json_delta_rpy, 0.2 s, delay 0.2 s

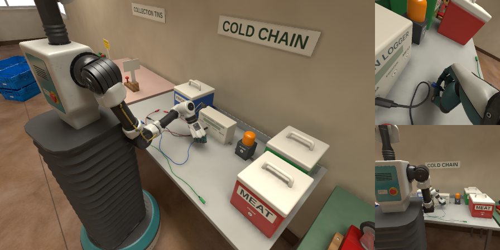R 423 -362 41, 21 0 -98, -39 -92 -9, 1, tips 18 35 106, 19 56 108, 7 45 62, -10 43 55, -22 42 51. Base. Camera -318 -752 771, 67 44 -60, 58 -82 4

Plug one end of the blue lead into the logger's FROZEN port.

{"arm": {"position": {"x": 13.6, "y": -3.1, "z": -0.4}, "rotation": {"roll": -0.3, "pitch": -0.9, "yaw": 3.0}, "grip": 0.00}}
